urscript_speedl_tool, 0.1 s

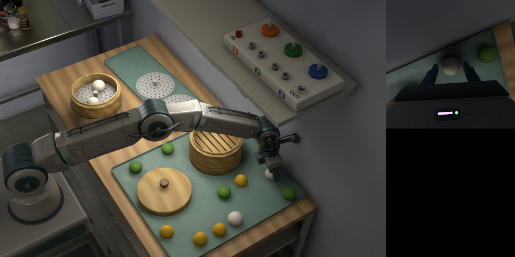R 293 1408 1105, 22 97 7, 26 1 -97, 62. Base. Camera 1442, 1 74 68, 100 -2 0

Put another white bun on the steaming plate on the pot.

speedl(in_tool([-0.005, 0.005, 0.021, 0.00, 0.00, 0.00]), a=5)
rq_move(111)
set_base([0.000, 0.000, 0.00])
